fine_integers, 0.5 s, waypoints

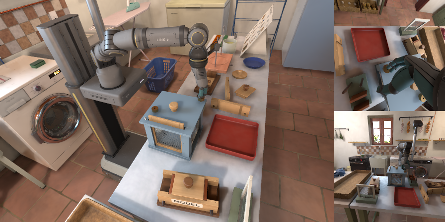R 579 -46 231, -28 45 -85, 44 -73 -53, 51, tips 13 7 105, 20 71 105, 6 71 106. Base. Camera 742 -628 659, -36 64 -67, 91 41 -10
57864,-4572,23065,-25014,-6960,2022,5085,1312,739,10464,2015,7093,10512,572,7076,10564,0,0,0

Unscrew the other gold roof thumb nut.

60695,-4983,23015,-23881,10777,-3035,5054,1318,712,10466,2018,7070,10511,553,7143,10562,3,1,-1
